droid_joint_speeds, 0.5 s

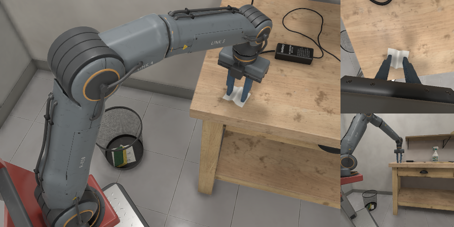R joints 0 17 97 0 66 -22, 687 3 813, 0 0 -100, 37 -93 0, 36. Torso joints 353. Camera 195 -407 1660, 29 47 -84, 82 -57 -4

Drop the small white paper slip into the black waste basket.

[0.01, -0.01, 0.01, 0.01, 0.01, -0.01, 0.93, 0.000]
